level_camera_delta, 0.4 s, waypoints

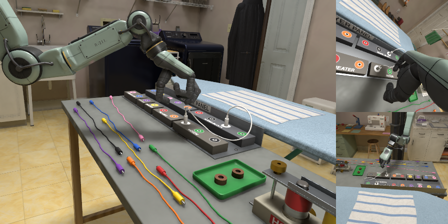R 40 224 760, 0 98 -19, 100 1 5, 26, tips 22 25 129, 22 88 130, 8 52 89, -13 49 80. Base. Camera 329, 2 31 95, 100 -6 0

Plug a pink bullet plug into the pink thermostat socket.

R459513492528566495501t500500500i500500500m500500500r500500500 B500500500
